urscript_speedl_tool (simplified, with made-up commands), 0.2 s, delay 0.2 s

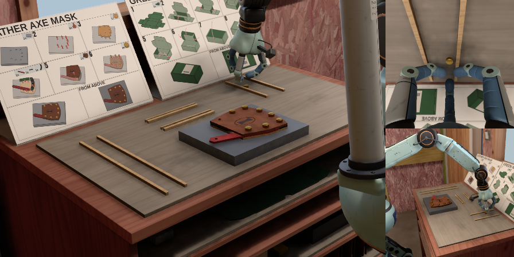R 112 597 1707, -13 98 16, -98 -10 -17, 17, tips 0 -16 133, 15 8 132, -15 8 132. Base. Camera 630, -2 40 92, 100 4 0

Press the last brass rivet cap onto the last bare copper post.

speedl(in_tool([0.003, -0.004, 0.029, 0.00, 0.00, 0.00]), a=5)
rq_move(245)
set_thumb([0.000, 0.005, 0.000])
set_index([-0.005, -0.003, 0.000])
set_middle([0.005, -0.004, 0.000])
set_base([0.000, 0.000, 0.00])
